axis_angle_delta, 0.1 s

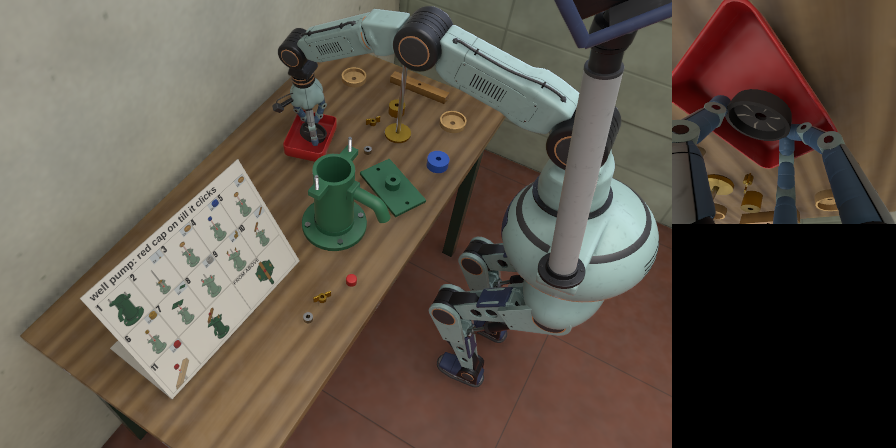R 625 10 756, -8 -8 -99, 63 -78 2, 45, tips 0 -72 146, 5 7 146, -7 8 146. Base. Camera -79 982 1897, 32 -50 -80, -84 -54 0

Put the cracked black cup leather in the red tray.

position: 0.0 0.0 -0.6; rotation: 0.25 -0.96 0.14 0.1; gripper: 3.0; thumb: 0.2 1.3 0.3; index: -1.0 -0.9 -0.7; middle: 1.2 -0.8 -0.7
